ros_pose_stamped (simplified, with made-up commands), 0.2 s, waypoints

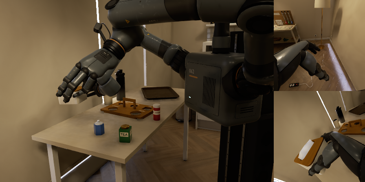R 555 -426 1001, 85 -39 -35, -43 -90 -2, 96, tips 17 -16 121, 30 110 120, 6 107 125, -18 106 121. L 599 97 1135, 47 -33 -82, -57 -82 0, 92, tips 17 8 123, 29 -101 125, 6 -101 125, -13 -40 67. Base. Camera 631 711 1269, -31 -92 -24, -95 33 -3
right_pose: {position: {x: 0.5549, y: -0.4261, z: 1.0013}, orientation: {x: 0.800, y: -0.185, z: 0.558, w: 0.117}}
right_gripper: {position: 0.0960}
right_thumb: {thumb_x: 0.0171, thumb_y: -0.0161, thumb_z: 0.1205}
right_index: {index_x: 0.0295, index_y: 0.1098, index_z: 0.1201}
right_middle: {middle_x: 0.0056, middle_y: 0.1070, middle_z: 0.1246}
right_ring: {ring_x: -0.0179, ring_y: 0.1057, ring_z: 0.1209}
left_pose: {position: {x: 0.5993, y: 0.0973, z: 1.1345}, orientation: {x: 0.909, y: -0.286, z: 0.289, w: 0.090}}
left_gripper: {position: 0.0918}
left_thumb: {thumb_x: 0.0167, thumb_y: 0.0075, thumb_z: 0.1233}
left_index: {index_x: 0.0285, index_y: -0.1008, index_z: 0.1245}
left_middle: {middle_x: 0.0056, middle_y: -0.1008, middle_z: 0.1247}
left_ring: {ring_x: -0.0131, ring_y: -0.0402, ring_z: 0.0666}
base: {forward: 0.0000, left: 0.0000, turn_left: 0.000}

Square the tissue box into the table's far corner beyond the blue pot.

right_pose: {position: {x: 0.5543, y: -0.4266, z: 1.0022}, orientation: {x: 0.800, y: -0.185, z: 0.559, w: 0.118}}
right_gripper: {position: 0.0931}
right_thumb: {thumb_x: 0.0147, thumb_y: 0.0012, thumb_z: 0.1237}
right_index: {index_x: 0.0315, index_y: 0.1008, index_z: 0.1231}
right_middle: {middle_x: 0.0056, middle_y: 0.0824, middle_z: 0.1252}
right_ring: {ring_x: -0.0179, ring_y: 0.0967, ring_z: 0.1229}
left_pose: {position: {x: 0.5990, y: 0.0972, z: 1.1348}, orientation: {x: 0.909, y: -0.286, z: 0.289, w: 0.089}}
left_gripper: {position: 0.0925}
left_thumb: {thumb_x: 0.0172, thumb_y: 0.0077, thumb_z: 0.1236}
left_index: {index_x: 0.0289, index_y: -0.1012, index_z: 0.1250}
left_middle: {middle_x: 0.0056, middle_y: -0.1012, middle_z: 0.1247}
left_ring: {ring_x: -0.0131, ring_y: -0.0402, ring_z: 0.0667}
base: {forward: 0.0040, left: 0.0002, turn_left: 0.090}
